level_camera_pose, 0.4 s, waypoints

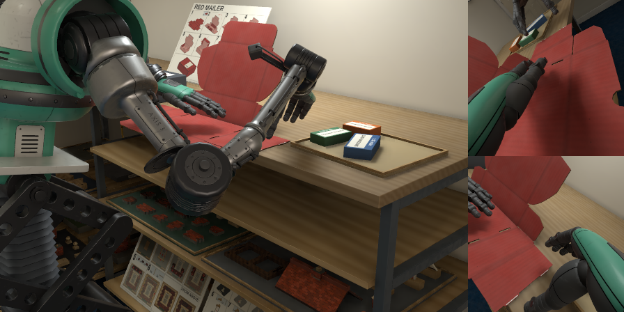R 91 327 1183, -31 92 24, 32 -14 94, 93, tips 15 -7 124, 21 101 125, 4 101 125, -12 102 122, -28 101 104. L -126 385 1353, 22 97 -9, -89 24 39, 30, tips 56 -104 75, 27 -143 97, 5 -153 102, -17 -145 97, -40 -124 85. Base. Camera 1205, 0 32 95, 100 1 0
R523582546469592524532486594093t500500500i500500500m500500500r500500500l500500500 L468596588522597491411524539030t500500500i500500500m500500500r500500500l500500500 B500500500

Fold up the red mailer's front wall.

R523582546469592524532486594094t500499500r500501500 L468571588522597491411524539029m500501501l500499499
